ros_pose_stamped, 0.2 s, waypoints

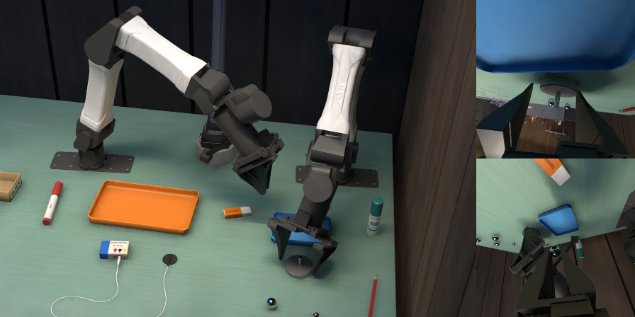R 252 123 113, 21 62 -76, -95 30 -2, 17. L 373 208 16, 54 -32 -78, 47 88 -3, 75. Camera 1489 139 1158, -79 -4 -62, -7 100 2
right_pose: {position: {x: 0.2520, y: 0.1230, z: 0.1130}, orientation: {x: -0.558, y: 0.754, z: 0.197, w: 0.286}}
right_gripper: {position: 0.0166}
left_pose: {position: {x: 0.3732, y: 0.2076, z: 0.0157}, orientation: {x: 0.227, y: 0.916, z: -0.093, w: 0.318}}
left_gripper: {position: 0.0750}

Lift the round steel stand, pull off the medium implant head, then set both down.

right_pose: {position: {x: 0.2448, y: 0.1632, z: 0.1003}, orientation: {x: -0.558, y: 0.753, z: 0.198, w: 0.285}}
right_gripper: {position: 0.0068}
left_pose: {position: {x: 0.3737, y: 0.2256, z: 0.0758}, orientation: {x: 0.227, y: 0.914, z: -0.088, w: 0.323}}
left_gripper: {position: 0.0749}
